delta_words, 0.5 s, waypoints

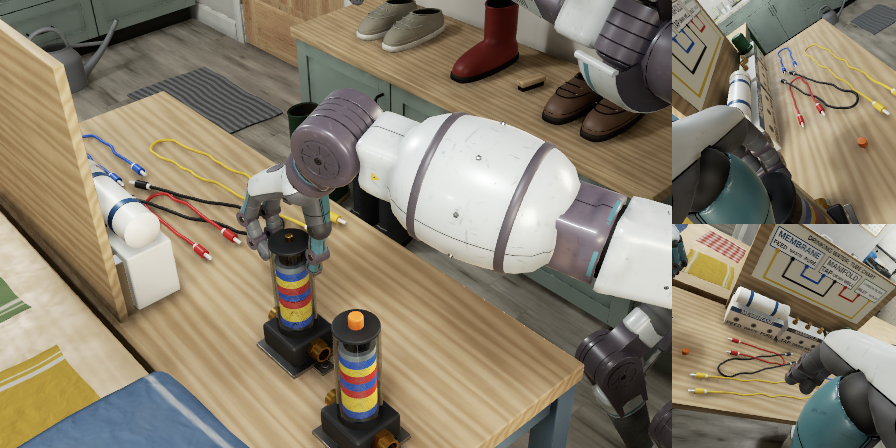R 75 515 1365, 0 100 0, -96 0 -29, 119, tips 21 -14 152, 30 130 154, 6 130 155. L -92 687 890, -1 100 -1, 73 0 -68, 50, tips 23 -21 153, 30 -92 154, 5 -92 154. Camera 859, -3 59 81, 100 5 0

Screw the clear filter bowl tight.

R right 0 tipaway 0t500500500i500500500 L right 2 near 3 cw 37 tipright 1 close 15t497488498i500508499m500504499
